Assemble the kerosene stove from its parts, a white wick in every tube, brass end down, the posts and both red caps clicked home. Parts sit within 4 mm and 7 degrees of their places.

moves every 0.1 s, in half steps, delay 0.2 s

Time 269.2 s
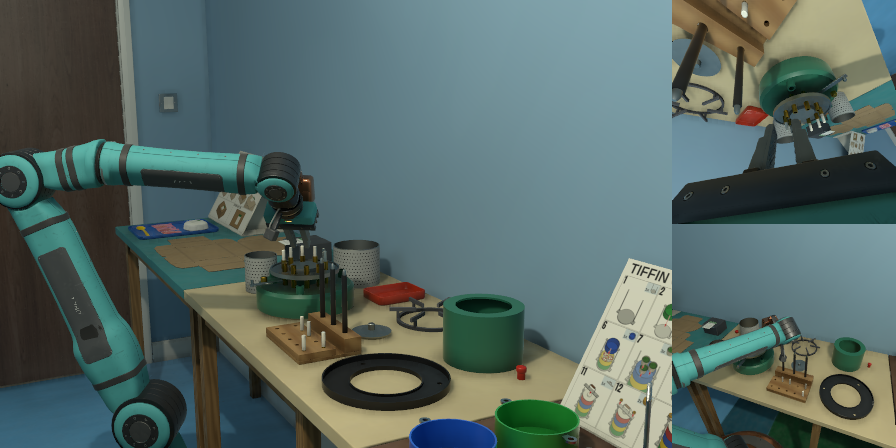C511 R479602700516576563403500526021

R537530368497524499500
R536542372497522499500
R533558381498522501500
R531576392498520501500
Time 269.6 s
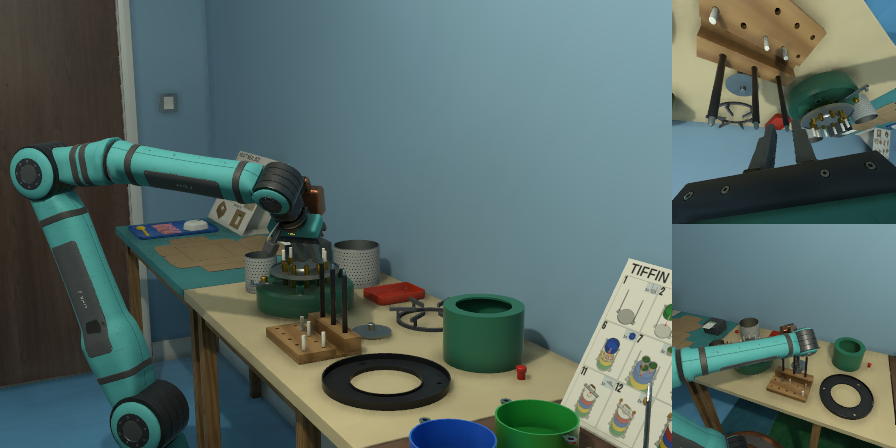C511 R485605678526576560408500539021

R525590410498516501500
R519596432500512500500
R510592456500508500500
R504578475
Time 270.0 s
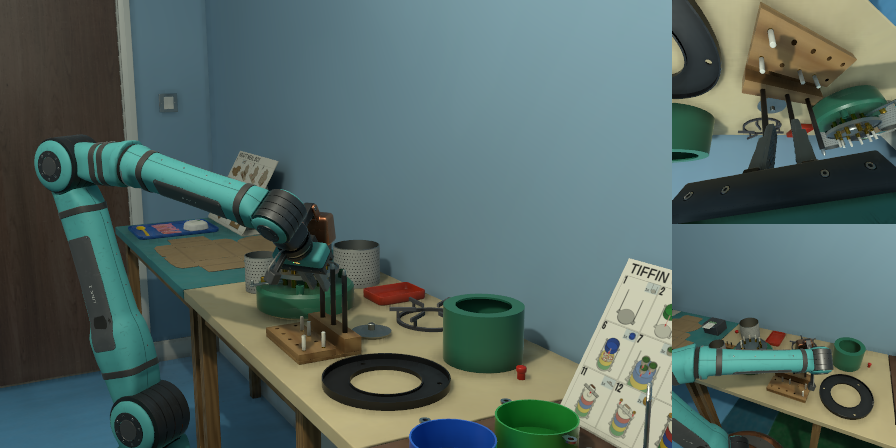C511 R490618661531576556413500549021

R500556488
R500536496497502499500
R499518498
hold
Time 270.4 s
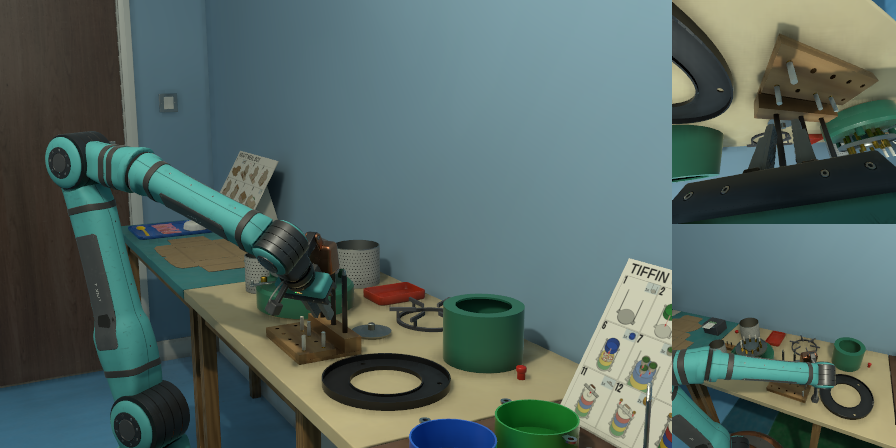C511 R491630656533576556414500551021

hold
hold
R497510499
R498524497
R498538497
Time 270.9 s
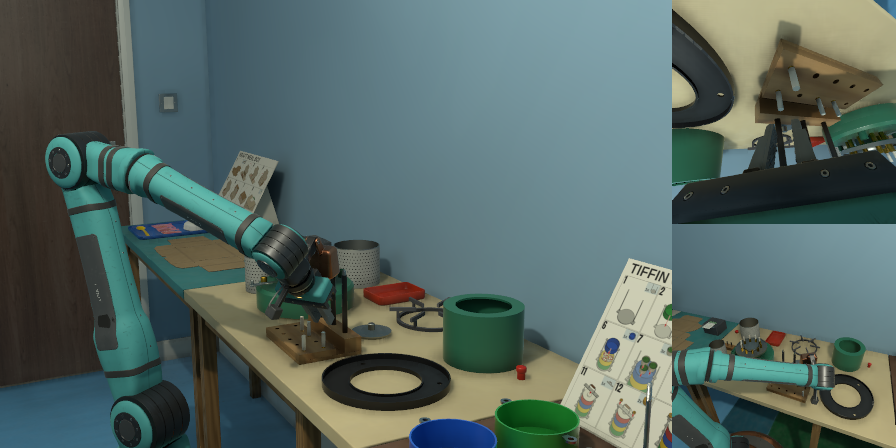C511 R491632656533577555414500552021

R499544498
R497540499
R497530499
R497516499
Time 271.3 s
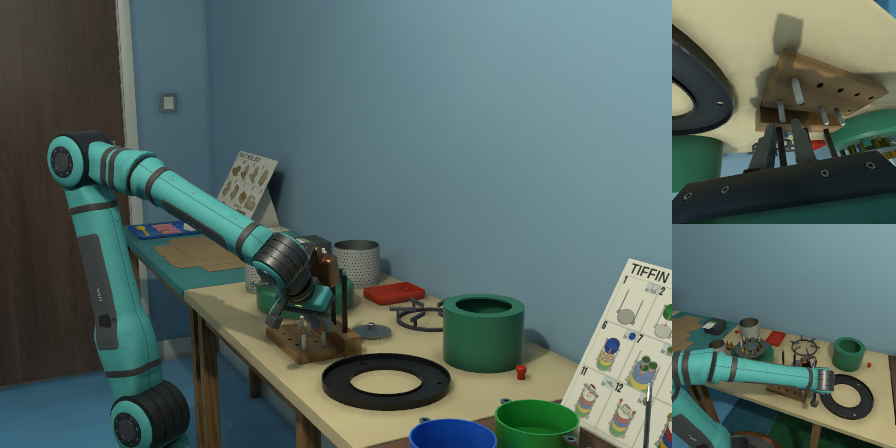C511 R491639656533577555414500552021

hold
hold
R499498498500500500478
hold
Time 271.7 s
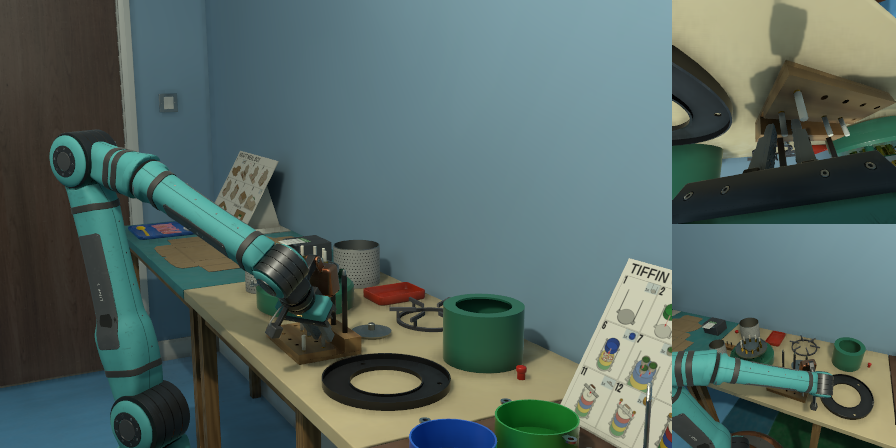C511 R491642656533577555414500552021

hold
hold
R497496499
R497482499
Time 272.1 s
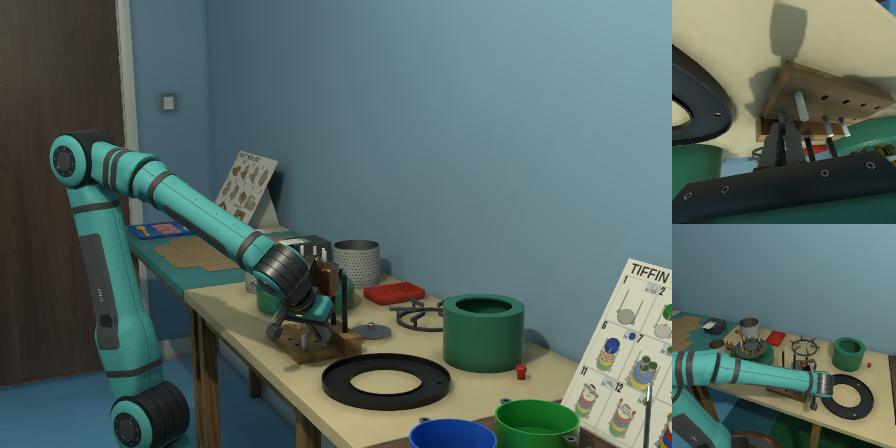C511 R491642656533577555414500552006

R498464501
R495434508
R487410522
R473402549
